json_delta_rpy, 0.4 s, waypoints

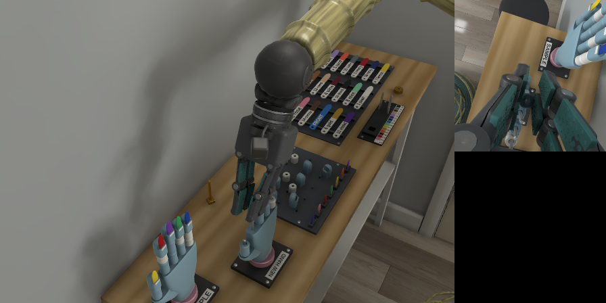R 468 416 198, -10 42 -90, 97 23 0, 16. Camera 106 793 791, 55 -50 -67, -70 -72 -3

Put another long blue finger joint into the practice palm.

{"arm": {"position": {"x": -0.5, "y": -0.7, "z": -35.0}, "rotation": {"roll": -0.1, "pitch": 0.0, "yaw": 0.0}, "grip": 0.00}}
